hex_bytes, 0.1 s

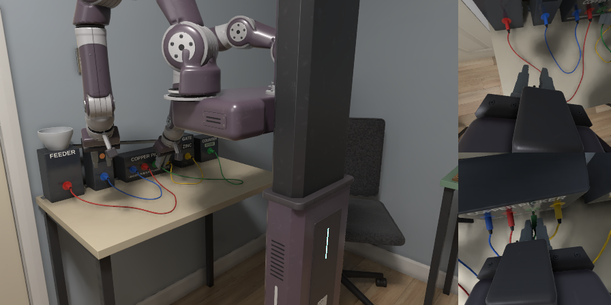R -271 396 1283, -40 82 40, 70 -1 71, 11. L -379 292 968, -24 82 52, 91 0 42, 26. Base. Camera 455, 0 26 96, 100 0 0

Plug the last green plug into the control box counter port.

81F802816800800800FF5800800800800800800BA4800800800
